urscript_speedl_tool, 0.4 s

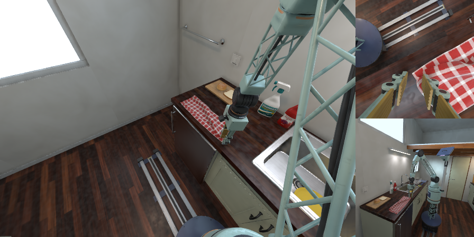R 299 708 458, 0 100 1, 3 -1 100, 38. Base. Head 19 48. Camera 907, 0 75 66, 100 0 0

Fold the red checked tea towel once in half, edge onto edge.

speedl(in_tool([0.013, 0.019, -0.102, 0.01, 0.00, 0.12]), a=5)
rq_move(200)
set_base([0.000, 0.000, 0.000])
set_head([0.00, 0.00])
